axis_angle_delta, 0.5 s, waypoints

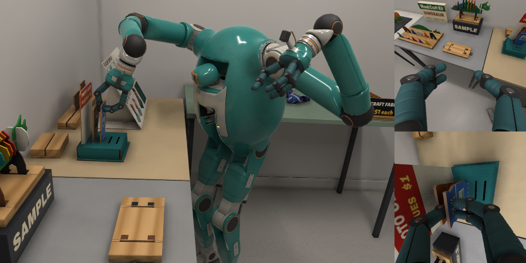R 569 -9 151, 31 -23 -92, -75 54 -39, 0, tips 0 -22 146, 12 -5 135, -12 -5 135. L 357 466 319, 75 -15 -64, -27 -96 -8, 53, tips 0 36 145, 12 -34 147, -12 -34 146. Base. Camera 1036 1022 528, -60 -71 -37, -78 62 7

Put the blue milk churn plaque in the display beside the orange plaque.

right position: -0.1 0.0 -1.1; rotation: -0.69 -0.70 -0.17 0.2; thumb: 0.0 0.3 -0.1; index: 0.0 -0.2 -0.1; middle: 0.0 -0.2 -0.1
left position: 0.0 0.0 0.0; rotation: 0.02 0.65 -0.76 0.1; gripper: 5.3; thumb: 0.0 0.0 0.0; index: 0.0 0.0 0.0; middle: 0.0 0.0 0.0
base: 0.0 0.0 0.0
